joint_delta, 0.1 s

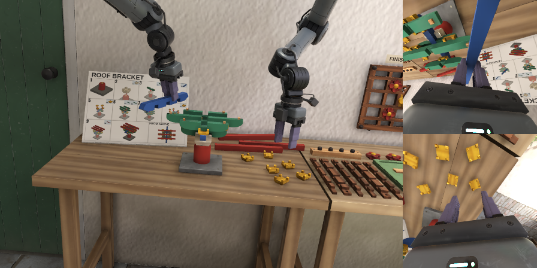R joints 44 27 -125 117 -54 -61 83, 72 -127 141, 0 0 -100, -100 0 0, 53. L joints 64 50 -104 115 -43 -26 78, 372 140 244, 16 -30 -94, 88 47 0, 19. Torso joints 774. Base. Camera -670 707 508, 79 -53 -32, -54 -84 7

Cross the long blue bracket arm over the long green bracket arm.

R501500499500502500499500 L486447505536471407652481 B500500500
